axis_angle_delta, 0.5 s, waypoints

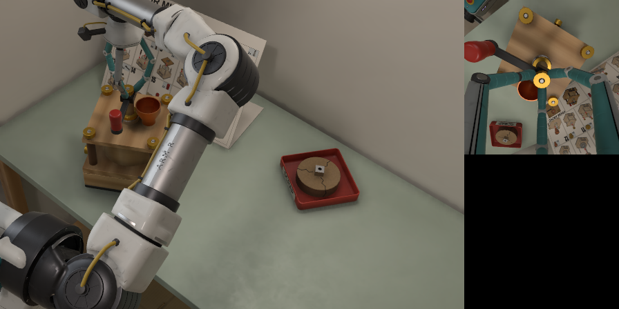R 560 120 261, 0 0 -100, 94 34 0, 22, tips 0 -17 199, 15 8 199, -15 10 199. Camera -316 -581 1272, 61 29 -74, 50 -86 7

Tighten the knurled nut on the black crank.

position: 0.0 0.0 0.0; rotation: 0.00 0.00 -1.00 75.7; gripper: 0.7; thumb: 0.0 1.2 -0.4; index: -1.7 -0.7 -0.6; middle: 1.2 -1.2 -0.5
